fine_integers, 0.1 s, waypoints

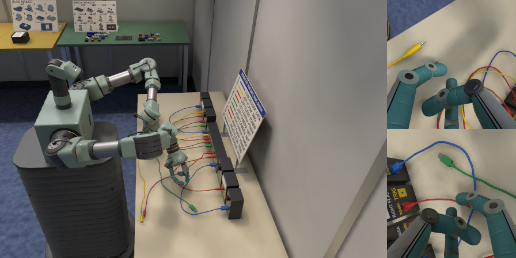R 531 -208 83, 32 -48 -82, -45 68 -57, 24, tips 0 28 102, 13 8 146, -14 8 146. L 389 191 84, 0 58 -82, 0 82 58, 24, tips 0 -28 102, 14 -8 146, -14 -8 146. Base. Camera 398 -1186 1127, 13 79 -60, 99 -13 4
53102,-20806,8251,-8199,27226,-8530,2363,0,2821,10243,1333,796,14638,-1367,775,14634,38893,19117,8415,-35,29924,9526,2392,0,-2841,10230,1373,-796,14622,-1362,-758,14647,0,0,0

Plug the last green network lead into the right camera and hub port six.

53104,-20607,8309,-8222,27209,-8601,2381,0,2805,10180,1413,852,14616,-1393,780,14583,38888,19303,8377,-35,29941,9477,2513,0,-2829,10277,1415,-747,14653,-1427,-805,14679,0,-2218,15
